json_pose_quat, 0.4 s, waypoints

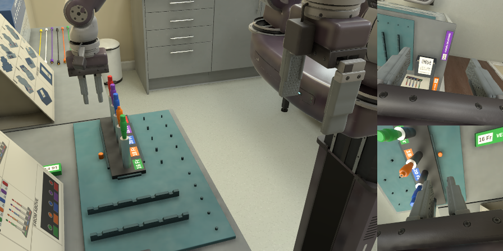R 536 -233 197, -1 0 -100, 100 -3 -1, 25. L 269 275 406, 0 1 -100, 0 100 1, 94. Base. Camera 556 636 644, -26 -80 -54, -95 30 1
{"right": {"position": [0.536, -0.233, 0.197], "rotation": [0.002, -0.717, -0.697, 0.005], "gripper": 0.025}, "left": {"position": [0.269, 0.275, 0.406], "rotation": [0.000, 0.000, -1.000, -0.004], "gripper": 0.094}, "base": [0.000, 0.000, 0.000]}

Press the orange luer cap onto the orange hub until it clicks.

{"right": {"position": [0.546, -0.218, 0.165], "rotation": [0.006, -0.856, -0.517, 0.018]}}
